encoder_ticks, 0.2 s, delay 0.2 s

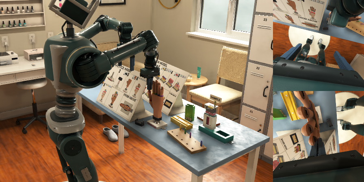R joints 109 -5 -124 72 122 -64 143, 480 56 213, 0 2 -100, -98 -19 -1, 2. L joints 112 30 -90 118 -68 91 -79, 334 65 356, 0 0 -100, 21 -98 0, 110. Torso joints 495. Base. Camera -262 -1443 806, 38 86 -35, 92 -40 1
3285,1996,639,2872,3433,1321,3674,2,3318,2384,1024,3390,1272,3078,1147,110,495,0,0,2048

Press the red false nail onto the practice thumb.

3270,1988,631,2860,3428,1323,3671,0,3317,2384,1023,3385,1272,3080,1142,110,494,0,0,2048
